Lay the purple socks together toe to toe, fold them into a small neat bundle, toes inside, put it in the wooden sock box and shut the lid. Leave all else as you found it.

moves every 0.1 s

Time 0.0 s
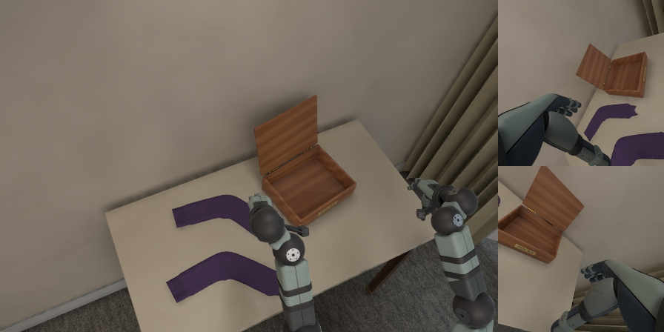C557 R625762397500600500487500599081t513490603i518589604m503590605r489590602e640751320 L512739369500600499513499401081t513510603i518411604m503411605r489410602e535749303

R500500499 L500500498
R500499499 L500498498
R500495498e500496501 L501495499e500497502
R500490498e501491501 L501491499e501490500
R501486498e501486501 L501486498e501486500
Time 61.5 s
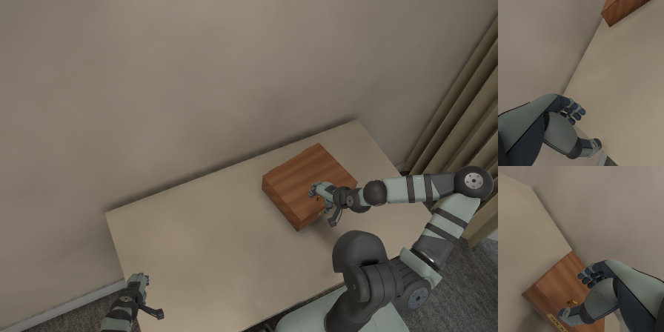C557 R560792412495600507440491580056t512505605i517573605m503574605r490574602e638713383 L429813342499600500506500400045t513490604i517432605m504432605r489432602e439714269

hold
hold
hold
hold
hold
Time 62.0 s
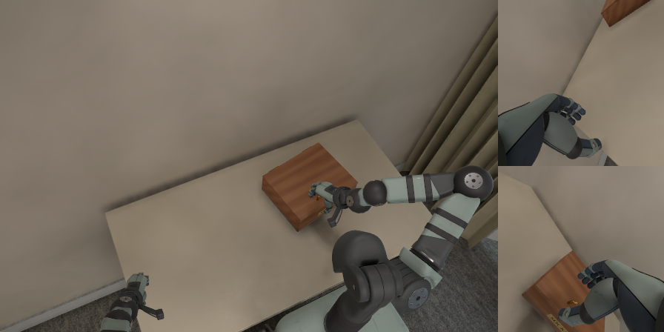C557 R560792412495600507440491580056t512505605i517573605m503574605r490574602e638713383 L429813342499600500506500400045t513490604i517432605m504432605r489432602e439714269

hold
hold
hold
hold
hold
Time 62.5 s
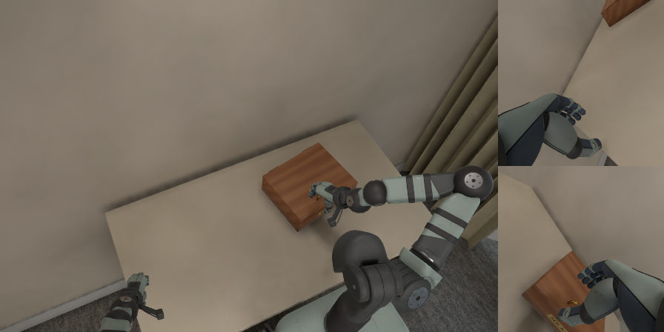C557 R560792412495600507440491580056t512505605i517573605m503574605r490574602e638713383 L429813342499600500506500400045t513490604i517432605m504432605r489432602e439714269

done
